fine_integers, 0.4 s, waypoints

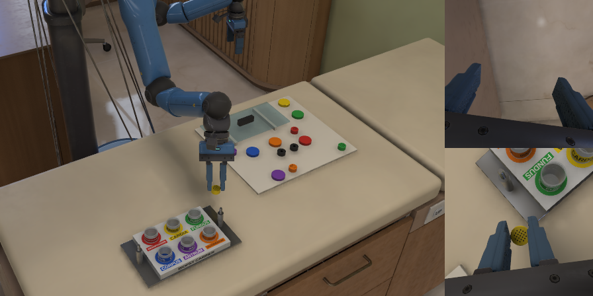R 196 -751 861, -13 -48 -87, -96 27 0, 25. L 529 67 816, 0 0 -100, 0 100 0, 94. Base. Camera -171 -1821 1925, 26 73 -63, 95 -30 4
19599,-75087,86066,16277,-21507,4339,2498,52948,6746,81560,1,-31410,9,9400,0,0,0

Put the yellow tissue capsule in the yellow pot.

9829,-80476,87680,16818,-21130,4539,2298,52886,6717,81583,0,-31414,-2,9400,11,-2,1
